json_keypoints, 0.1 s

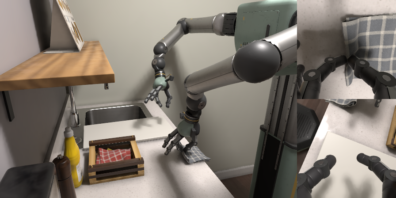R 440 -240 1064, 5 59 -81, 87 37 32, 32, tips 0 -26 145, 23 102 129, 0 24 147, -23 102 129. L 437 18 954, 12 -15 -98, -99 10 -14, 0, tips 0 11 145, 23 -78 145, 0 -6 146, -23 -77 145. Base. Camera 774 753 1465, -23 -91 -33, -97 25 -1
{"right": {"points": [433.9, -310.6, 1161.2, 417.2, -249.4, 1056.0, 462.9, -230.2, 1073.0], "thumb": [0.0, -25.9, 144.9], "index": [23.0, 102.3, 129.0], "middle": [0.0, 24.1, 146.8], "ring": [-23.0, 102.4, 129.1]}, "left": {"points": [422.6, 35.9, 1071.8, 427.3, 18.7, 952.7, 447.0, 16.8, 955.4], "thumb": [0.0, 10.8, 144.9], "index": [23.0, -77.5, 144.8], "middle": [0.0, -6.5, 146.5], "ring": [-23.0, -77.3, 145.3]}, "base": [0.0, 0.0, 0.000]}

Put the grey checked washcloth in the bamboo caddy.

{"right": {"points": [433.9, -310.7, 1161.1, 417.4, -249.4, 1056.0, 462.7, -230.4, 1072.8], "thumb": [0.0, -25.7, 144.9], "index": [23.0, 102.4, 129.0], "middle": [0.0, 24.4, 147.0]}, "left": {"points": [434.3, 34.6, 1071.1, 439.8, 15.4, 952.4, 459.5, 13.8, 955.2], "thumb": [0.0, -17.3, 129.0], "index": [23.0, -78.2, 144.7], "middle": [0.0, 31.7, 118.6], "ring": [-23.0, -77.6, 144.9]}}
